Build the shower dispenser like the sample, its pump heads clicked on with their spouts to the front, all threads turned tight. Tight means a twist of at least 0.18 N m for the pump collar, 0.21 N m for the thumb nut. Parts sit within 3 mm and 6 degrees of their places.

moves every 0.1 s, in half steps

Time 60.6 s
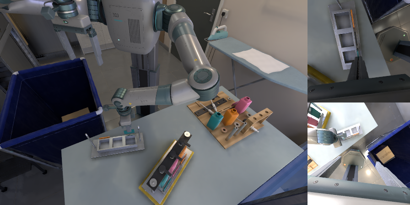C548 R427584381500600500405500531128e347530403 L466677351500600500483500599003e545580342

L501538503e491518503
L501548503
L500542500
L499528502
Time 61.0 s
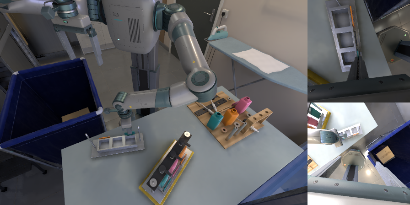C548 R427584381500600500405500531128e347530403 L466684351500600500483500598003e543583343

L501514503
hold
hold
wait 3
L499504502
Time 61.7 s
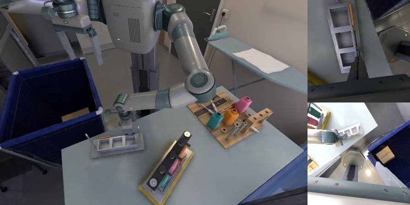C548 R427584381500600500405500531128e347530403 L466686351500600500483500599003e543584343

L499510502
L499510502
L499506502500500500513
hold
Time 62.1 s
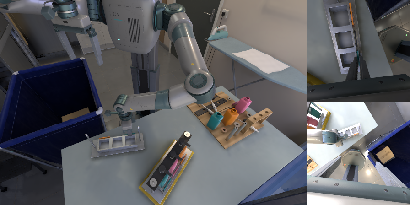C548 R427584381500600500405500531128e347530403 L466687351500600500483500599008e543585343

hold
hold
hold
hold
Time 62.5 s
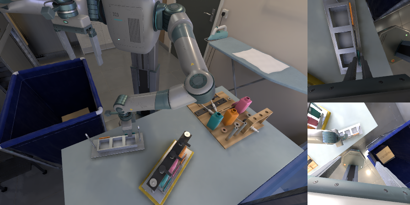C548 R427584381500600500405500531128e347530403 L466687351500600500483500599016e543585343

L501474503
L504446501
L511408497500498500500
L521382494500498500540
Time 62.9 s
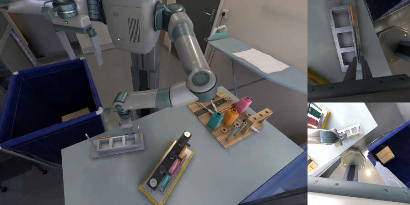C548 R427584381500600500405500531128e347530403 L466683351500600500483500598016e545582342

L532366492500496500540e546414496
L542362488500496500540e554410501
L558368483500494500524e568414510
L574378480501492498500e584424519
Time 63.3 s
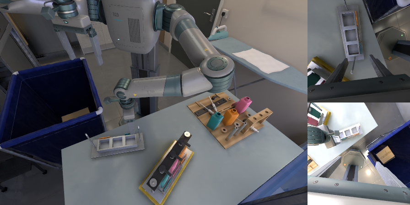C548 R427584381500600500405500531128e347530403 L472660349500600500480500598080e554568342

L596398477501490498500e601438531
Re498502499 L614418474501488498500e616450544
L627436472500486500500e625462556
L633444474500486500500e626470565
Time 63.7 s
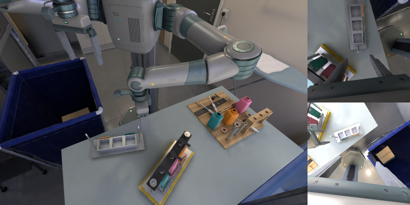C548 R427584381500600500405500531128e347530403 L489646344500600500474500597080e571559349

L636448477500484500500e626478573
L638450484501484498500e621480580
L640460491501484498500e617488587
L642470496501484498500e611496591
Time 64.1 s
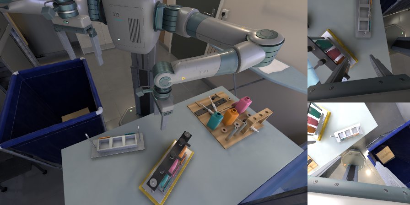C548 R428584381500600500405500531128e347530403 L510638340500600500466500594080e592556361

L644482505501484498500
L646490512501484498500
L645500520501482498500
L642504528500482500500
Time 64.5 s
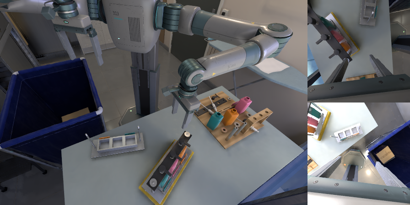C548 R428584381500600500405500531128e347530403 L531636341500600500459500591080e609557378

L640516535500482500500
L636528542500484500500
L631542549499484497500e563526622
L625550554499486497500e555524621
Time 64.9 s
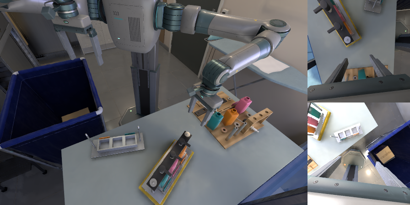C548 R428584381500600500405500531128e347530403 L555640347499600500450499586080e622560399

L621554561501486498500e547522621
L618554564501486498500e540518623
L618556570501486498500
L615556572498486499500
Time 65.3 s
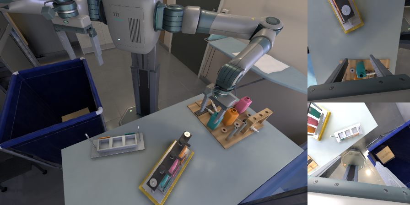C548 R428584381500600500405500531128e347530403 L575649356500600500443499582080e630563418

L612556575500486500500
L608554574500486500500
L590546565501488498500e511504594
L571538553499490497500
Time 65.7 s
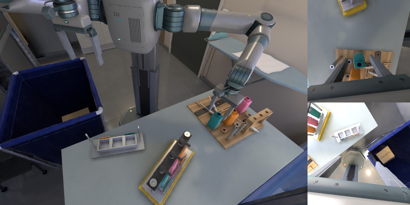C548 R428584381500600500405500531128e347530403 L592658367499600500437499578080e633564437

L542524533
hold
L508502509
hold
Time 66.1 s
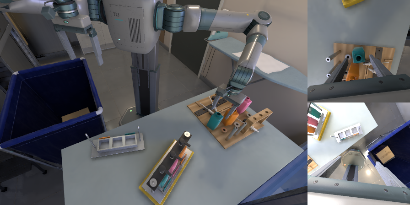C548 R428584381500600500405500531128e347530403 L597661371500600500435500576080e633564443

hold
hold
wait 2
L497516501
L497534501500502500500
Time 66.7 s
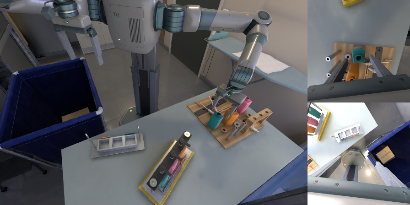C548 R428584381500600500405500531128e347530403 L598662371500600500435500576080e633564443

L499554502
L499562504
L499558504500502500500
L499548504
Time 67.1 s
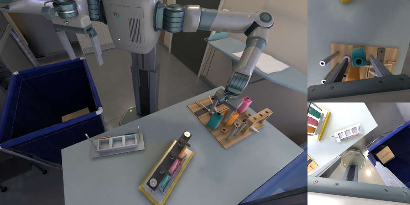C548 R428584381500600500405500531128e347530403 L598671371500600500436500577080e633564438

L499532504
L499516504e499508491
Le499506496
L499498502500500500469
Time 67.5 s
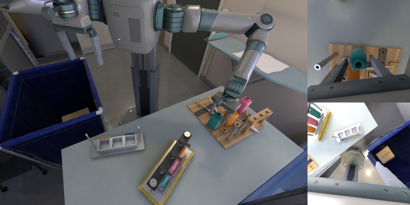C548 R428584381500600500405500531128e347530403 L598675371500600500436500577080e633564436

L499498502
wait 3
L499498502500500500495
hold
hold
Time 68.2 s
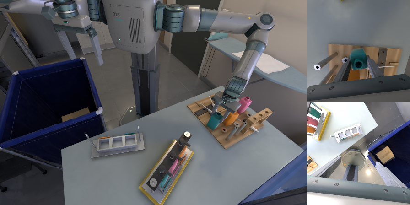C548 R428584381500600500405500531128e347530403 L598675371500600501436500577053e633565435

L494472500
L487444496
L466412482500504500500
L445394469500506500500e499502485
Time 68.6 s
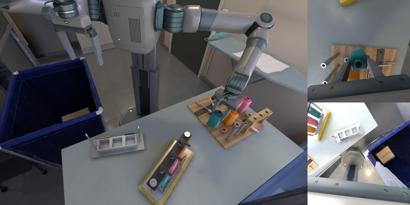C548 R428584381500600500405500531128e347530403 L595667369500600500437500578053e633564437

L426386457500510500500
L414386449500510500500
L409388445500512500500
L406388446500512500500
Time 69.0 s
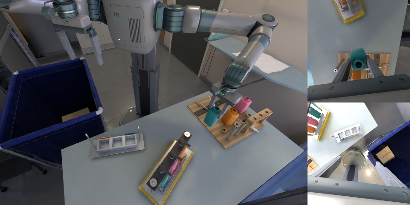C548 R427584381500600500405500531128e347530403 L582649361500600500441500581053e632564429

L406388448500512500500
L404386452500512500500
L404386454500512500500
L402388457500512500500
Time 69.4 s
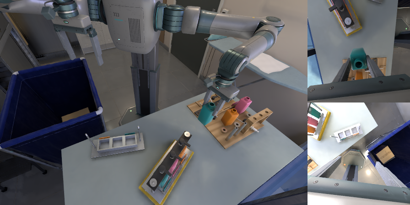C548 R428584381500600500405500531128e347530403 L567632353500600500447500585053e629562414

L398392458500512500500
L392400458500512500500
L379422458500514500500e434460373
L366446458500516500500e425454370
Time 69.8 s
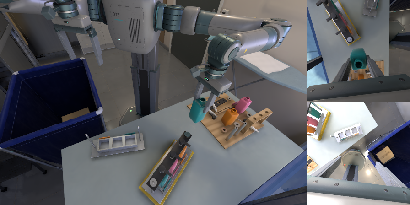C548 R428584381500600500405500531128e347530403 L550617346500600501453500588053e621557396

L356470463500516500500
L351486468499516502500
L349494473499516502500
L347500479499516502500
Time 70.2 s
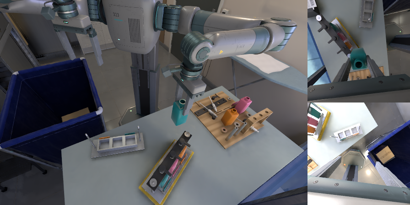C548 R427584381500600500405500531128e347530403 L530615340501600501460500592053e606551375

L348508488499518502500e384480392
L348518496499518502500e377486399
L348530503499516502500e375494406
L350538508499516502500e372504414
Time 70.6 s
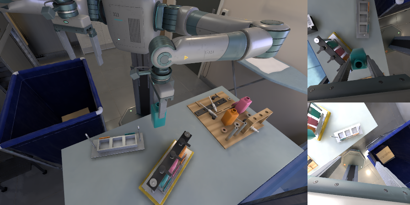C548 R428584381500600500405500531128e347530403 L506617338500600501469499595053e588548359

L351546510499516502500e368512421
L355552513499516502500e366520429
L361564513500514500500e365528437
L374578513500514500500
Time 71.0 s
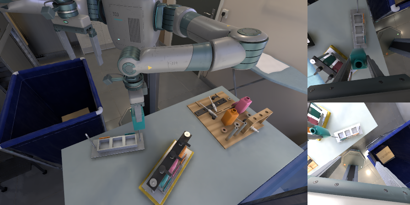C548 R427584381500600500405500531128e347530403 L480627340501600501478499598053e567550347

L399602513
L427622510497508501500
L455638510
L475640506e465586493
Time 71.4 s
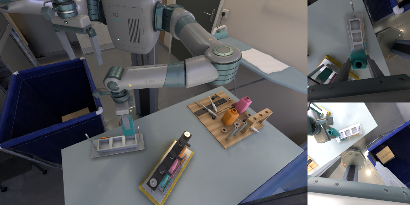C548 R427584381500600500405500531128e347530403 L469643341501600501482499598053e552560342

L488624504499502502500e473574498
L497598503e483558501
L499562504e491536501
hold
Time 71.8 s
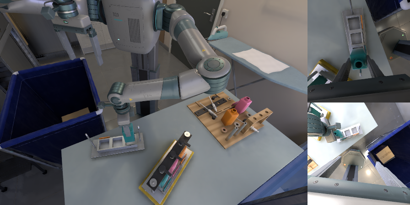C548 R427584381500600500405500531128e347530403 L467661341500600501483499598053e549570342

hold
L501502503
hold
hold
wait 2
